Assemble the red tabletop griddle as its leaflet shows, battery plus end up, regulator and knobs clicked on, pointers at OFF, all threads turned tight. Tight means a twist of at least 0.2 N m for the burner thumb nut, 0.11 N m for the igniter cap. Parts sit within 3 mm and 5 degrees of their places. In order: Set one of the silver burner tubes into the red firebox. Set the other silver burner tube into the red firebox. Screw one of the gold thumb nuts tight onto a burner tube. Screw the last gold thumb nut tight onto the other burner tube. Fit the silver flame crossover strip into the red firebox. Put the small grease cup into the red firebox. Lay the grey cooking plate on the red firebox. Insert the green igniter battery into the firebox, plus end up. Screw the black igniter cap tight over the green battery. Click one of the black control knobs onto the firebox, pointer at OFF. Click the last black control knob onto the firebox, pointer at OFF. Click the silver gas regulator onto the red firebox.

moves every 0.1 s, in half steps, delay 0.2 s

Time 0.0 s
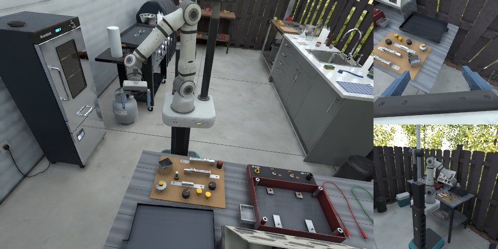C539 R449641447515566426407484467110e508547523

hold
R504500497500498500500
R510502494500496500460
R524506486500492500460
R542512478502484501460
R563518469503476499460
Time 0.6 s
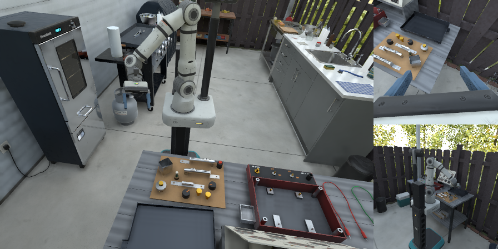C539 R452642446517566427408484464092e508547523

R579526462504470497460
R587534459505466496461
R590540458506464494500
R590544458506462494500
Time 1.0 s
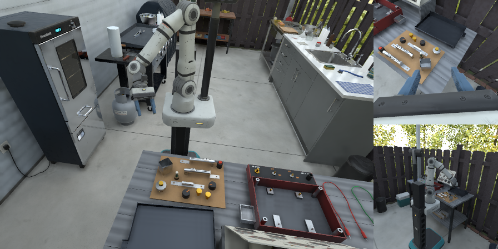C539 R466646439530568433416486448061e506547522

R591546459507462495500
R591548459507462495500
R589550460507462495500
R587550459505464496500
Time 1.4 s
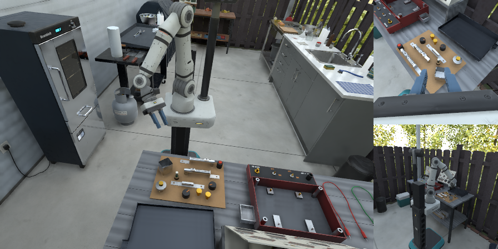C539 R488657428552570450436493424035e497549509

R589550460504464497500
R588550462504464497500
R584552460504466497500
R582556461503468499500
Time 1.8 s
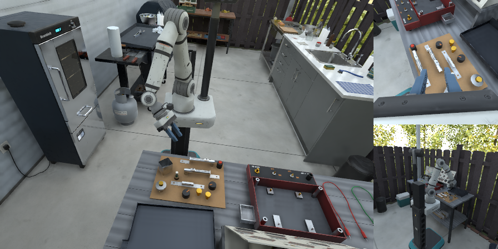C539 R505667421563570466456496410035e493552495

R581560463503470499500
R574558466503472499500
R562554471503476499500
R547544478500484500500
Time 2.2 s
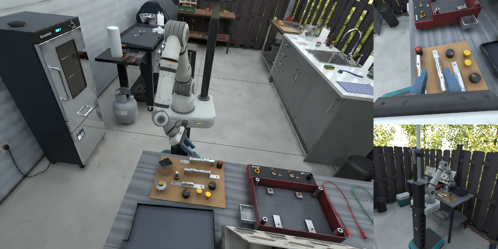C539 R525681412569571486481500402035e496563471

R531530485500490500500
R517514494500494500500
hold
R500500500
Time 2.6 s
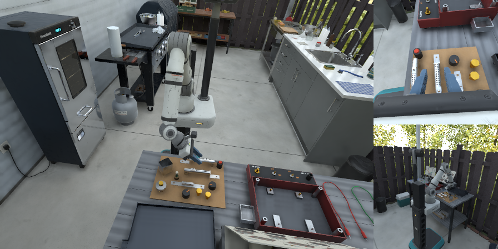C539 R532688408570571494491500400035e499569462

hold
hold
R500506500
R502516501
R504532500
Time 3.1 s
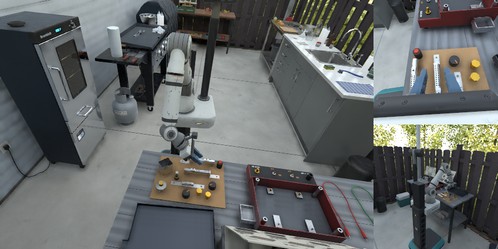C539 R532688408570571494491500400035e499569462

R505548498
R508554498
R511556497498502499500
R513550498
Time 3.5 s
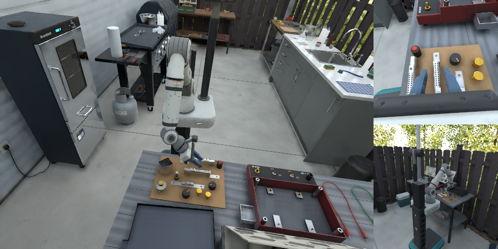C539 R533695408570571494491500400035e498573457

R512542500
R512536500
R512534500
R510528499
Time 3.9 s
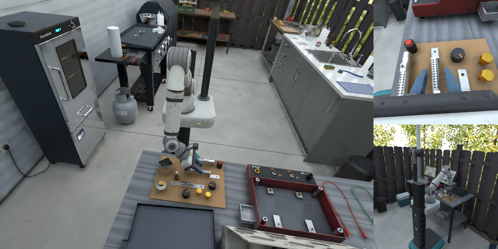C539 R536706407571570493490500401035e499580450

R507518499
R504508500
hold
hold
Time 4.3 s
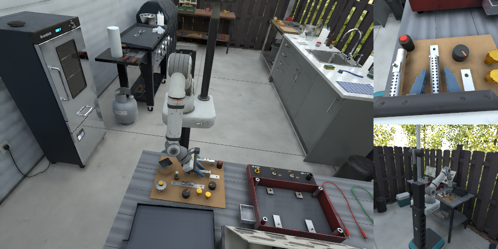C539 R538712407571570493490500401035e500585446

R500500500500500500465
hold
hold
hold
hold
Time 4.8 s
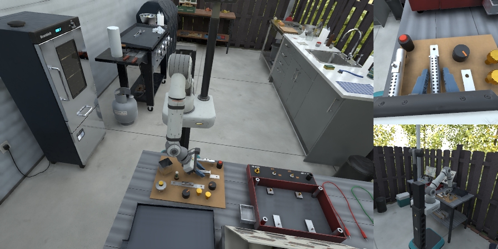C539 R538712407571570492490500401026e500585445

R499494502
R500488500
R504474497499502502500
R508458493498504503500
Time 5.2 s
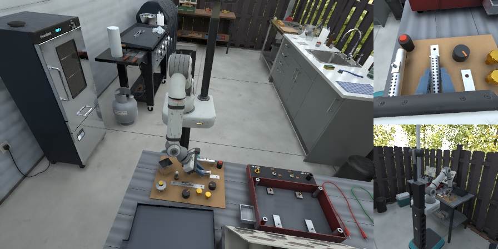C539 R538712407571570492490500401020e500584446

R518440485496510507500
R529428477495516509500
R543424472493522512500
R552422465491528511500
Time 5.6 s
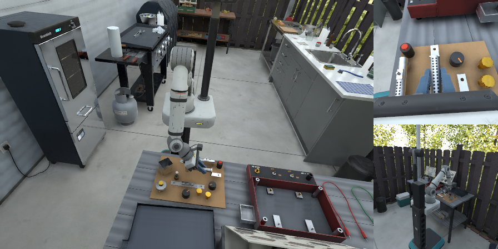C539 R540704405568572489486498401020e503577452

R560430458492534509500
R568446453495540509500
R577464449498546508500
R585482447501548507500
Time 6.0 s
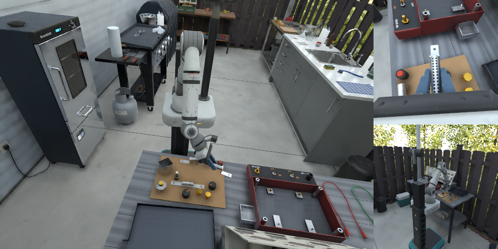C539 R553686396556577469463491408020e516564468

R590494442501546507500
R592498442498544508500
R580498451493538508500
R559498464494528506500
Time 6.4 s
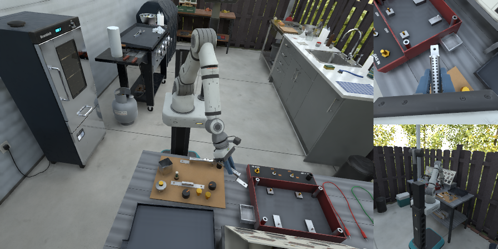C539 R572683385539579453434488426020e530566469

R545496468494520503500
R543496469492518502500
R550500468493522501500
R568500456489536496500
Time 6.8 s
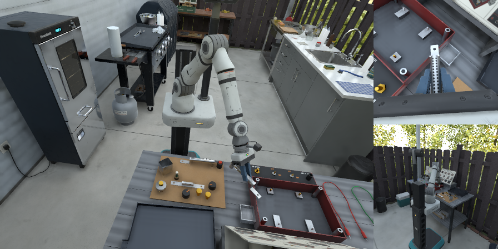C539 R584682378526579444422483440020e538570468

R582506447489548491500
R587516448489556487500
R579530453492558482500
R569546463493554480500
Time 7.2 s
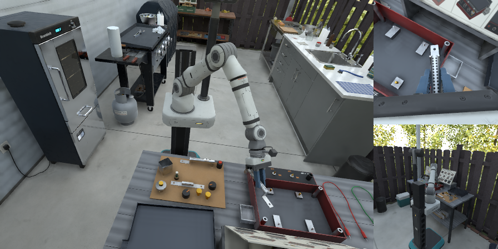C539 R598683369512574434409483463020e550578464

R557554472495546481500
R540550481496534486500
R522540489496522491500
R509526496
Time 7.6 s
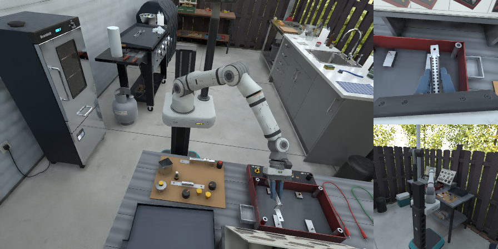C539 R613692361494571430400495503020e566597459

R503514499
R500506500
hold
hold
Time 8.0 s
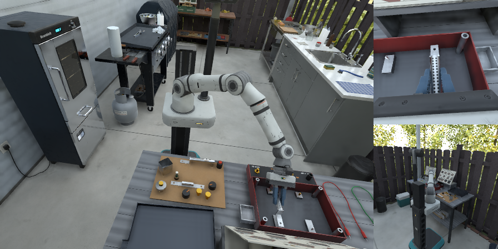C539 R616699359490570429401499513020e570605457

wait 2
R499500502
R500500504501502498500
R502500508
R502500508501500498500
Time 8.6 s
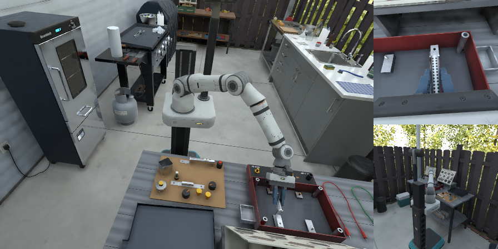C539 R616699359490570429401499513020e570605457

R502502508501500498500
R500504504
R501506503
R500506500
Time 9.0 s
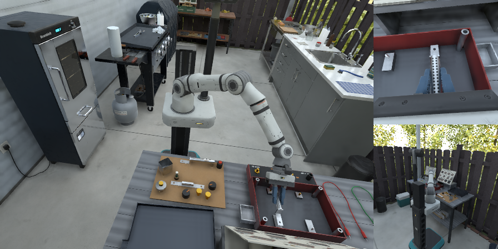C539 R617700361491571430401501513020e570604457

R500506500
R499508502
R499508502
R500508500
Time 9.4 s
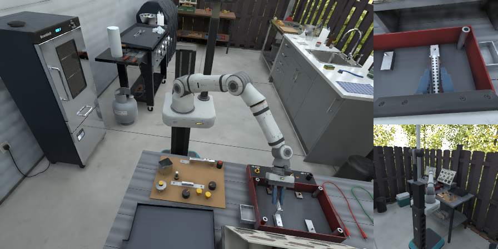C539 R617701361491571430401501513020e570605457

R500510500
R499510502
R499510502
R500508500
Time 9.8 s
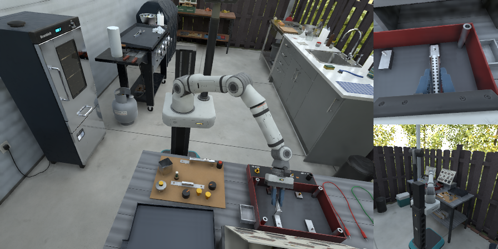C539 R617704361491571430401501513020e571607456

R500506500
hold
R500500500
hold
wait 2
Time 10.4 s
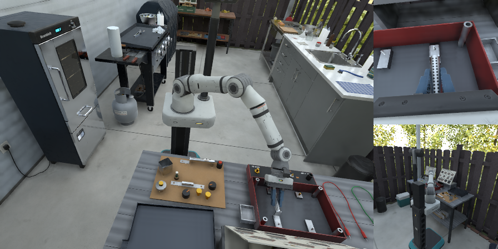C539 R617704361491570430401501514020e571608456

hold
hold
R499500502500500500510
R499500502500500500509
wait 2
R500494500
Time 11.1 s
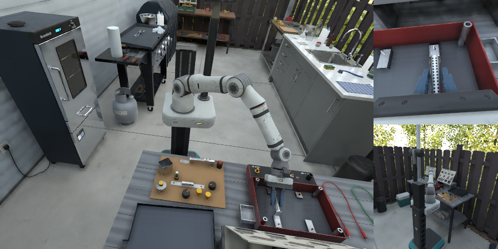C539 R617705361491570430401501514029e571607456

R500486500
R498474503
R495460509
R487448520
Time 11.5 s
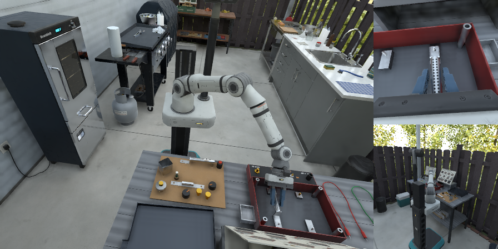C539 R617703361491570430401501514029e571607456

R477442537
R463446557500502500500
R454456575
R446468584
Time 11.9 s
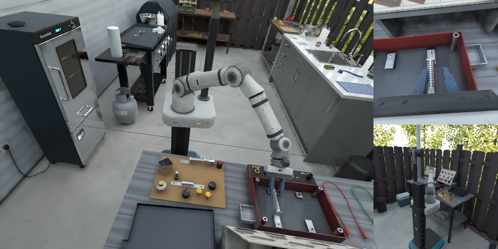C539 R613692367491570429401501514029e567596461

R443478590
R444488588500500500500
R448496581
R457502565502500501500
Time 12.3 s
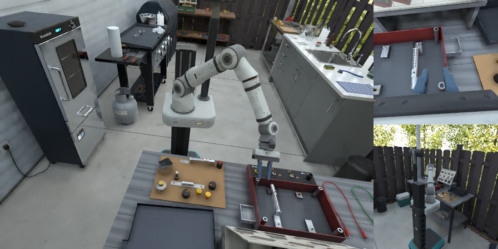C539 R600685387491570429401501514029e559577474

R471504543
R485504523502500501500
hold
R499502502
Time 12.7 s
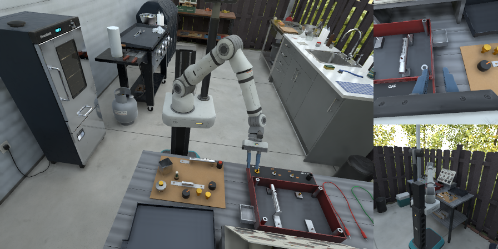C539 R593685398491570430401501513029e556572479

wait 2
B500500502
B500500506
B501500515
B501500526
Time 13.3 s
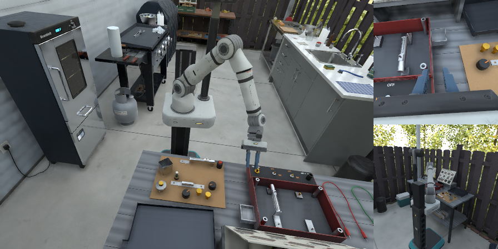C539 R593686398491571430401501513029e556572479

R501500503 B502500536
B502501544
R502500501 B503501553
B504502563
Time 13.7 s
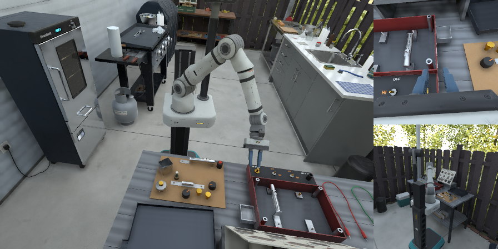C539 R599686401494571429400501509029e558572480

B505502571
R502500501 B505503580
B506505588
B507506593
